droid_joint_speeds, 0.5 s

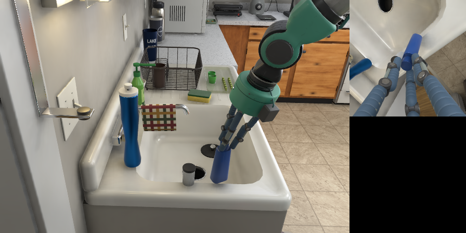R joints -61 4 23 113 -9 21 -108, 352 555 158, 21 25 -95, -1 -97 -26, 25. Torso joints 163. Camera -322 686 603, 88 1 -48, 2 -100 2

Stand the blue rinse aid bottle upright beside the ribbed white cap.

[0.08, 0.09, -0.05, -0.08, 0.48, 0.19, -0.48, 0.86, 0.000]
